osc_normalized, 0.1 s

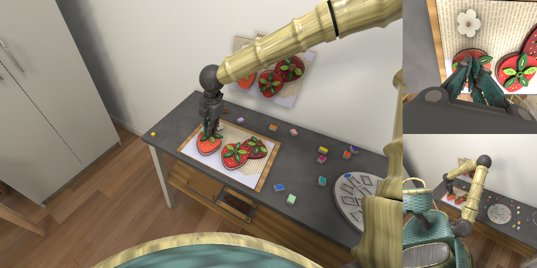R 667 -124 75, 0 -1 -100, -82 -57 0, 5. Base. Head -8 46. Camera 130 -12 612, 69 -10 -72, -14 -99 0

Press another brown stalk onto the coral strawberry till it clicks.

[-0.001, 0.004, -0.010, 0.000, 0.000, 0.000, 1.00, 0.000, 0.000, 0.000, 0.000, 0.000]
